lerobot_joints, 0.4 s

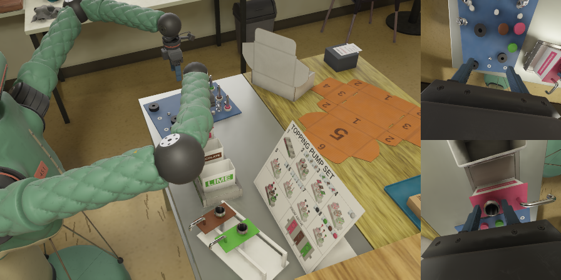R joints 110 11 -104 99 -72 77 -16, 683 174 135, 0 0 -100, -99 -17 0, 46. L joints 130 72 -118 119 105 -93 55, 624 423 203, 0 0 -100, 17 -98 0, 72. Torso joints 520. Camera 597 -959 1082, 8 73 -68, 99 -16 -6
{"right_j1.pos": 109.7, "right_j2.pos": 11.4, "right_j3.pos": -103.8, "right_j4.pos": 98.8, "right_j5.pos": -72.4, "right_j6.pos": 77.5, "right_j7.pos": -16.4, "right_grip.pos": 42, "left_j1.pos": 129.8, "left_j2.pos": 71.6, "left_j3.pos": -118.4, "left_j4.pos": 119.4, "left_j5.pos": 104.7, "left_j6.pos": -92.5, "left_j7.pos": 55.0, "left_grip.pos": 66, "t1.pos": 520.0}

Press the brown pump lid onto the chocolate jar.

{"right_j1.pos": 113.3, "right_j2.pos": 16.9, "right_j3.pos": -101.2, "right_j4.pos": 101.2, "right_j5.pos": -69.2, "right_j6.pos": 81.6, "right_j7.pos": -21.4, "right_grip.pos": 45, "left_j1.pos": 129.8, "left_j2.pos": 71.6, "left_j3.pos": -118.4, "left_j4.pos": 119.4, "left_j5.pos": 104.7, "left_j6.pos": -92.5, "left_j7.pos": 55.1, "left_grip.pos": 66, "t1.pos": 520.1}
